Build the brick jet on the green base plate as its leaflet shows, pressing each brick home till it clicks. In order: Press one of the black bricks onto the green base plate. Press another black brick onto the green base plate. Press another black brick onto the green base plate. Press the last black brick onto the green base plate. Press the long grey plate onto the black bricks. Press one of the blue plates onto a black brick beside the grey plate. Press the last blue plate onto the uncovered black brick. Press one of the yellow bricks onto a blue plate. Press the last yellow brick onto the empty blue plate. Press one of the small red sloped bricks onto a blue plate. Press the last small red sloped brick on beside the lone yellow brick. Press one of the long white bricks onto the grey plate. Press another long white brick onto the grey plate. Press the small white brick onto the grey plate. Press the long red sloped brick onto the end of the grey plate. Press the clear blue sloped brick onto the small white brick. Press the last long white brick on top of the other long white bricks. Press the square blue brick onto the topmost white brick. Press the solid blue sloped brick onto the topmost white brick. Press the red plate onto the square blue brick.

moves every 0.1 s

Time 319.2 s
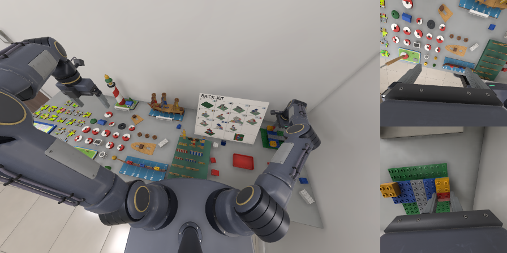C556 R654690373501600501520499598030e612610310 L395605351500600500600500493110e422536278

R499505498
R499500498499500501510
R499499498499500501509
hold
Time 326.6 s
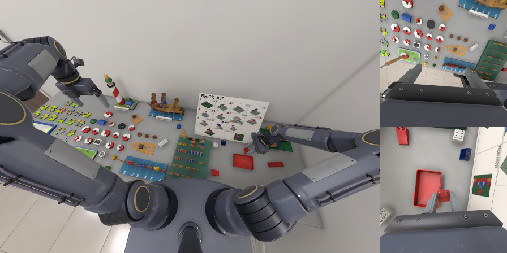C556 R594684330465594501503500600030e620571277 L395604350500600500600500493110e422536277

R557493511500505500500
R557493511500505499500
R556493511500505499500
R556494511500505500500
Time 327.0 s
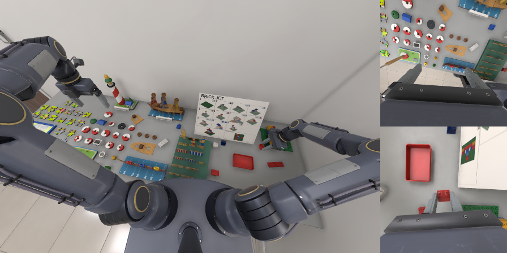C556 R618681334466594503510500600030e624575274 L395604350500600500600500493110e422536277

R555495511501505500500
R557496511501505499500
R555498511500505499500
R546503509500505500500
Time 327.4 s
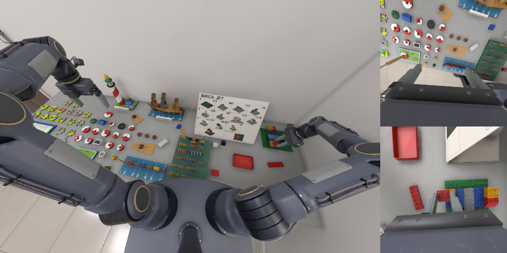C556 R641680339466594506517500599030e628584275 L395604350500600500600500493110e422536277

R535507507500504500500
R521512503
R507513501
R500509500
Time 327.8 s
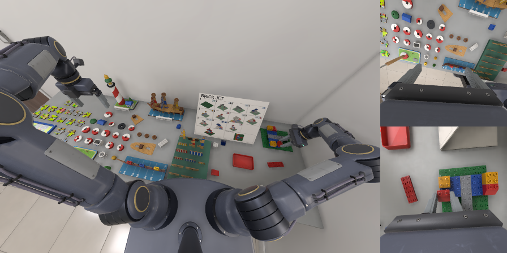C556 R649685340466594507520500598030e629593279 L395604350500600500600500493110e422536277

hold
hold
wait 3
R499498499
hold
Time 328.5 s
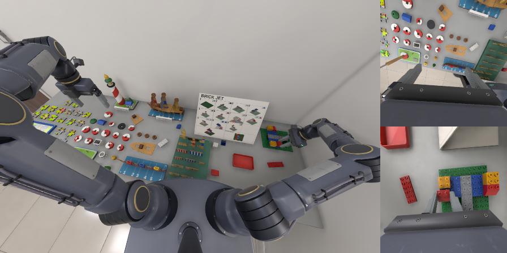C556 R648685340466594507520500598030e629593279 L395604350500600500600500493110e422536277

hold
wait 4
R498501501500500499500
R497503503500500498500
R496505503
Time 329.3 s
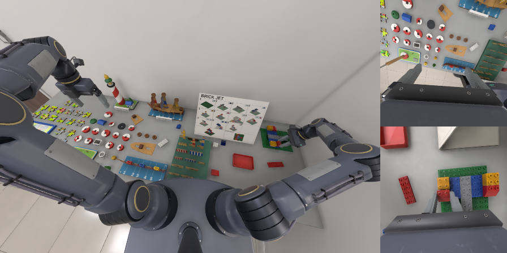C556 R648686341467594507520500598030e629593279 L395604350500600500600500493110e422536277

R497505502500500499500
R499504500
R499503499
R500503499
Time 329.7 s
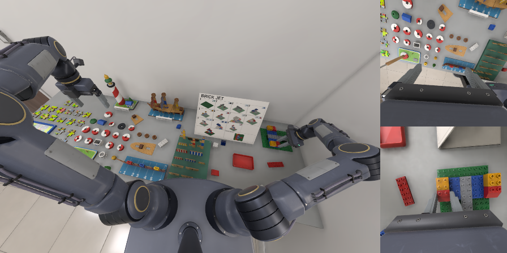C556 R647688341468594507520500598030e629594280 L395604350500600500600500493110e422536277

R499503499
R499505499
R499507499
R499509498
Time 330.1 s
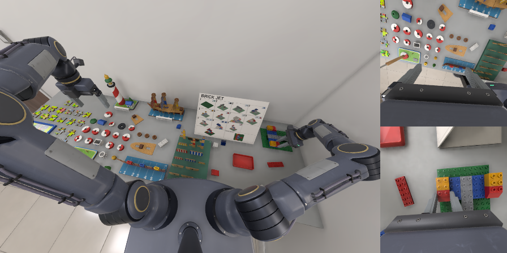C556 R648689342468594507520499598030e629595281 L395604351500600500600500493110e422536278

R499508498
R499508498
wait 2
R499504499
R499500499499500499510
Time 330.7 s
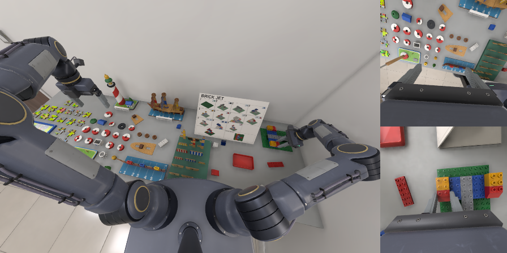C556 R648689342467594507520499598030e629595281 L395604351500600500600500493110e422536278

R499499499499500499509
hold
hold
hold
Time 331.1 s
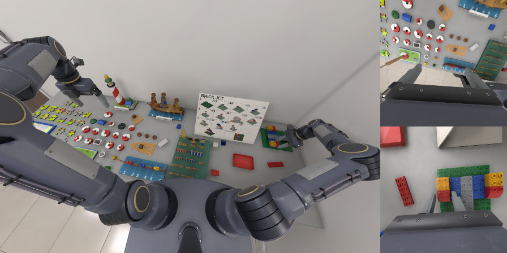C556 R647689341468595506520500598039e629595280 L395604350500600500600500493110e422536277

hold
R499498499
R499493499
R499486499
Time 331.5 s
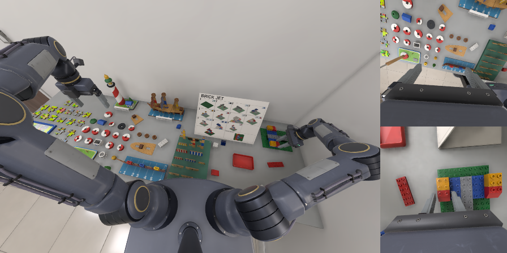C556 R647688341468595506520500598039e629594280 L395604350500600500600500493110e422536277

R498477494500502500500
R496472488500504499540
R494478475500509497540e499467473
R491489464499513496540
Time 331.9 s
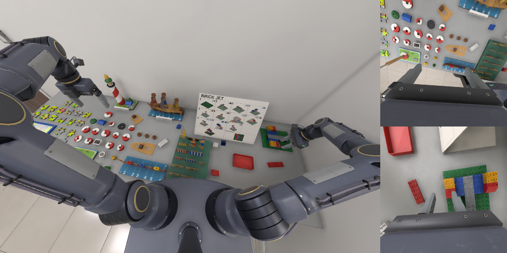C556 R645679334472596509529500596047e628583274 L395604350500600500600500493110e422536277

R491497455498516495540
R493500452498518495540
R494501450498518495532
R495502449497518495500
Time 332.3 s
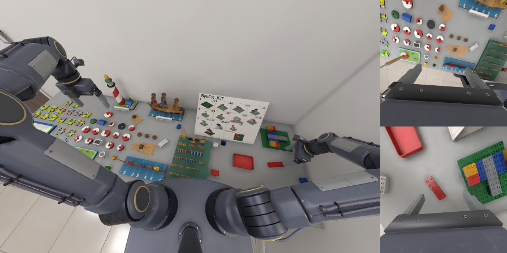C556 R642679314482598512552499585101e624569261 L395604351500600500600500493110e422536278

R497502451497518496500
R500502450496518496500
R504502449496519496500
R507502450496518496500
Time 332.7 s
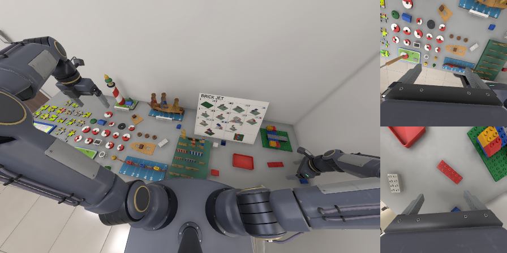C556 R643681294491599510573500568101e619560254 L395604351500600500600500493110e422536278

R511503449495518496500
R515503450495518496500
R518503451495518497500
R519504453495517497500
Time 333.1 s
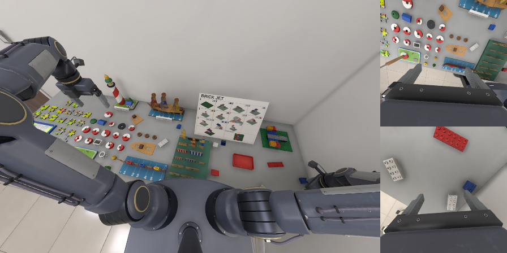C556 R649682273498600505588500547101e616557249 L395604351500600500600500493110e422536278

R517511461496514498500
R512518472497510499500
R506520485498506500500
R503515495499502499500
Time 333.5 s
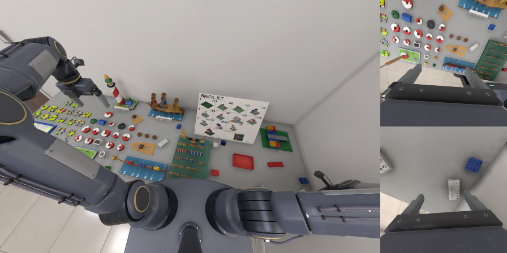C556 R653689263499600501594500535101e619561247 L395604351500600500600500493110e422536278

R500508499
hold
hold
hold
R500503500
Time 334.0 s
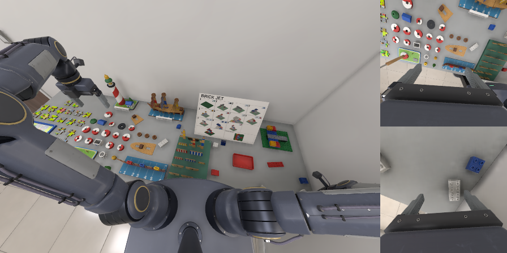C556 R653690263500600501594500535101e620562248 L395604351500600500600500493110e422536278

R501508500
R502513499
R503515498499500500500
R502513498
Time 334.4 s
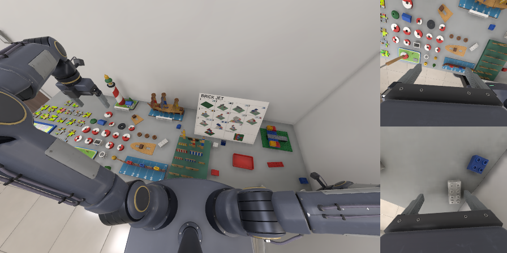C556 R654695263500600500594500535101e623566248 L395604351500600500600500493110e422536278

R500509500500500500460
R499504500500500500460
R499501500500500500460
hold
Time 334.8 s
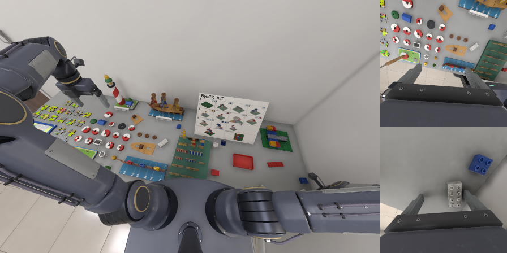C556 R654698264500600500594500535100e624568249 L395604351500600500600500493110e422536278

hold
R499500500500500500460
R499500500500500500460
R499499499500500500460
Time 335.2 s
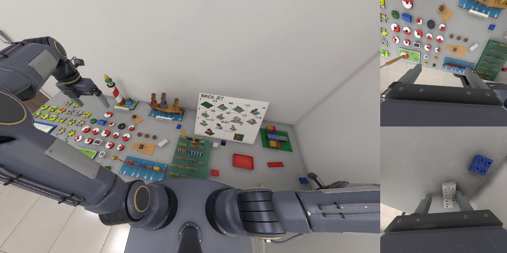C556 R654698264500600500594500535061e625569249 L395604351500600500600500493110e422536278

R500499499500500500460
R500499499501500500460
R499499499501500500460
R499499499500500500469
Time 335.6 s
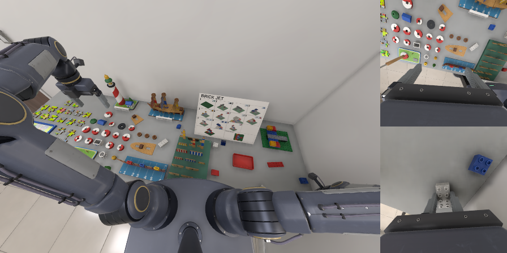C556 R654698263500600501594500535031e624568249 L395604351500600500600500493110e422536278

hold
hold
hold
hold
R500493499
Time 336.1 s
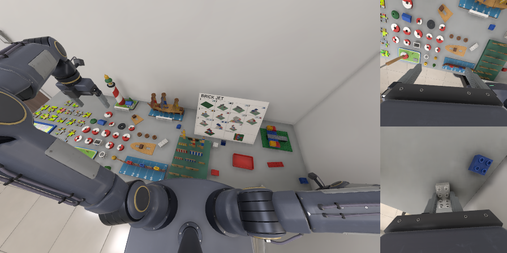C556 R654698264500600500594500535030e624568249 L395604351500600500600500493110e422536278

R499487502
R498483513500502500500
R496482527500505500500
R494484541500507500500
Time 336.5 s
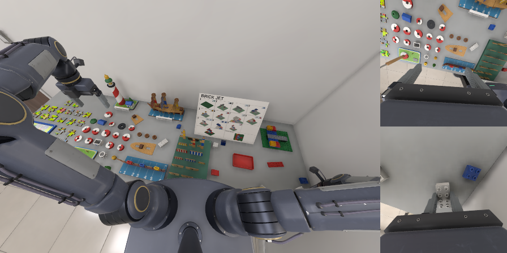C556 R653691271500600500595500531030e622564252 L395604351500600500600500493110e422536278

R493486550500508500500
R493488554500509500500
R494488554500510500500
R493488555501510500500
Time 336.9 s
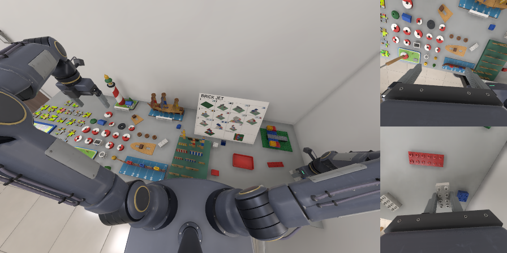C556 R651686294500600500598500518030e619562265 L395604351500600500600500493110e422536278

R493488555501509500500
R493488554500509500500
R493489555500509500500
R493490556500510500500
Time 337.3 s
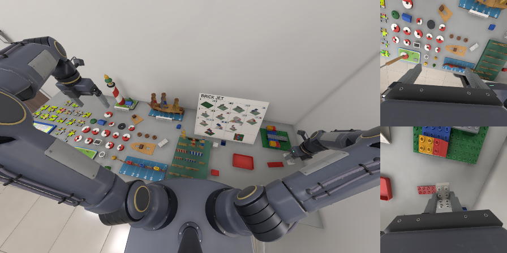C556 R649682317500600500600500504030e616563277 L395604351500600500600500493110e422536278

R492492555501510500500e495512528
R493495554501509500500e495515528
R493498556501509499500e494519532
R493500555500509499500
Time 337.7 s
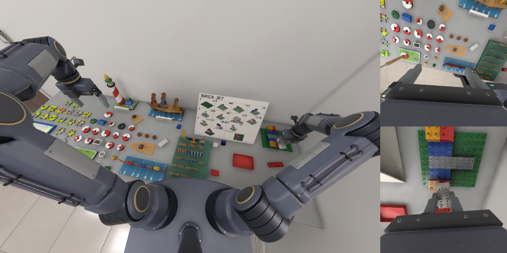C556 R646680341500600501600500491030e613569290 L395604350500600500600500493110e422536277

R493502553500509500500
R494506546501508500500
R496510534501506500500
R498513517
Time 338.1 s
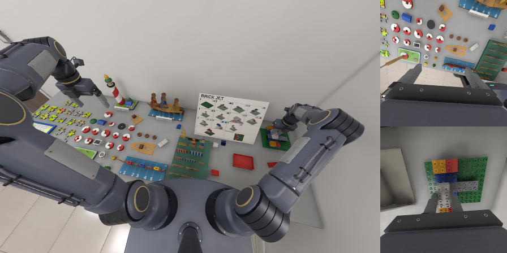C556 R644683358500600501598500480030e611580301 L395604350500600500600500493110e422536277

R499514506500501500500
R500508500
hold
R500499498
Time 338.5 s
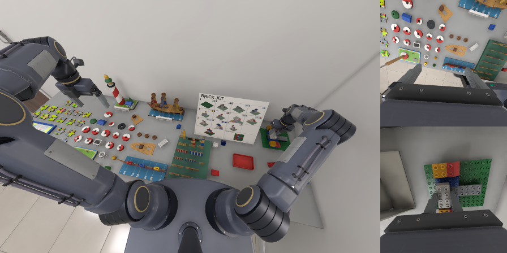C556 R644687359500600501598500480030e611583304 L395604350500600500600500493110e422536277

hold
hold
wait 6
R499501500
R497502499
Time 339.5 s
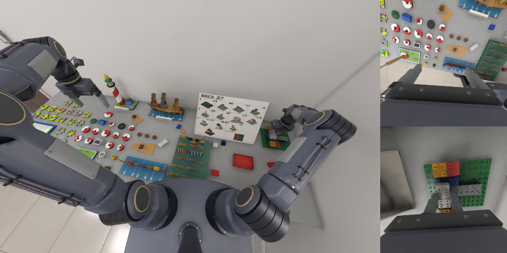C556 R644687359500600500598500480030e611583304 L395604350500600500600500493110e422536277

R497503499
R498503499
R499503499
R499503499
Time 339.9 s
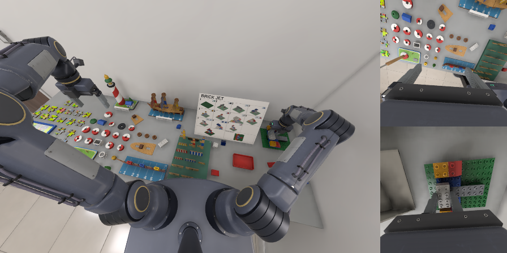C556 R643689359500600501598500480030e610584304 L395604350500600500600500493110e422536277

R499503499
R499503499
R499507499
R499511498
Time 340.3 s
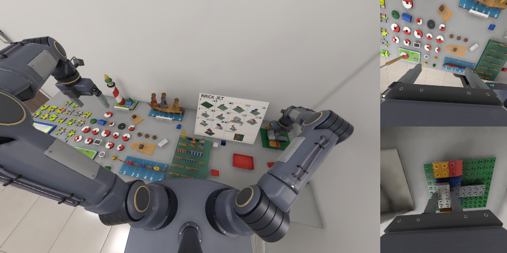C556 R644689359500600501598500480030e611585305 L395604350500600500600500493110e422536277

R498514498
R498517497
hold
R498515497
